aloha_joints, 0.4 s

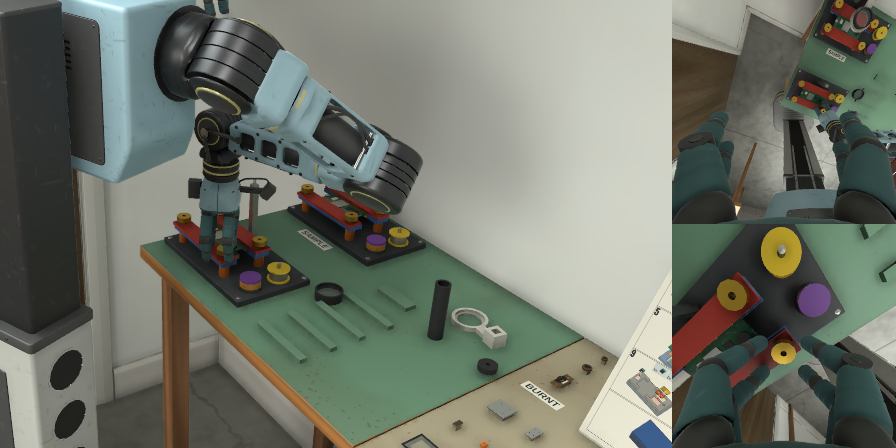R joints 47 35 -88 125 -132 91 59, 277 -65 67, 0 0 -100, -87 -50 0, 33, tips 19 -24 131, 19 25 132, -19 24 131, -19 -24 131. L joints 128 36 -97 104 -57 97 -22, 398 108 438, 0 0 -100, 0 -100 0, 112, tips 19 66 131, 19 -66 131, -19 -66 131, -19 66 131. Torso joints 755. Base. Camera -737 -825 759, 79 42 -45, 50 -86 8
[2.227, 0.636, -1.700, 1.819, -0.997, 1.699, -0.384, 1.00, 0.019, 0.066, 0.131, 0.019, -0.066, 0.131, -0.019, -0.066, 0.131, -0.019, 0.066, 0.131, 0.821, 0.607, -1.535, 2.180, -2.305, 1.596, 1.027, 0.30, 0.019, -0.024, 0.131, 0.019, 0.025, 0.132, -0.019, 0.024, 0.131, -0.019, -0.024, 0.131, 0.755, 0.000, 0.000, 0.000]

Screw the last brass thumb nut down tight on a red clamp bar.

[2.227, 0.636, -1.700, 1.819, -0.997, 1.699, -0.384, 1.00, 0.019, 0.066, 0.131, 0.019, -0.066, 0.131, -0.019, -0.066, 0.131, -0.019, 0.066, 0.131, 1.021, 0.634, -1.726, 2.213, -2.223, 1.470, 0.000, 0.30, 0.019, -0.024, 0.131, 0.019, 0.025, 0.132, -0.019, 0.023, 0.131, -0.019, -0.024, 0.131, 0.755, 0.000, 0.000, 0.000]
